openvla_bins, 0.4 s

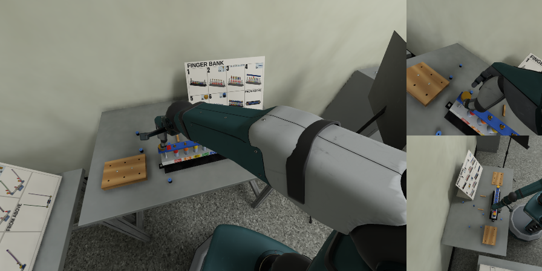R -154 19 573, -24 69 68, -36 -72 59, 22, tips 15 21 124, 15 72 125, 7 44 74. Base. Head 22 50. Camera 1428, 0 -64 -77

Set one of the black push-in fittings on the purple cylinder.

128 128 128 128 128 128 85 128 121 129 129 137 130 127 128 139 128 128 128 128 128
